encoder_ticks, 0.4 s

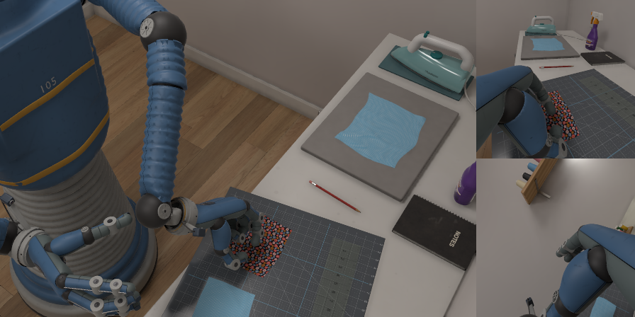R joints 117 45 14 130 -41 89 56, 673 -277 1116, 69 71 12, 71 -70 7, 154, tips 26 -17 196, 37 167 199, 7 168 200, -22 168 194. L joints 101 -16 45 61 86 85 -1, 817 -7 900, 54 2 -84, 3 -100 0, 14, tips 30 -47 176, 31 -103 179, 11 -70 120, -18 -65 107. Torso joints 282. Camera 1194 -635 2128, -36 54 -76, 82 57 2
3381,2555,2210,3526,1576,3061,2685,154,26,-17,196,37,167,199,7,168,200,-22,168,194,3198,1871,2562,2744,3024,3012,2035,14,30,-47,176,31,-103,179,11,-70,120,-18,-65,107,282

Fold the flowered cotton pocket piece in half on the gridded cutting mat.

3381,2555,2210,3525,1575,3062,2686,154,26,-17,196,37,167,199,7,168,200,-22,168,194,3188,1864,2559,2730,3021,3008,2027,14,30,-47,176,31,-103,179,10,-70,120,-18,-64,107,282
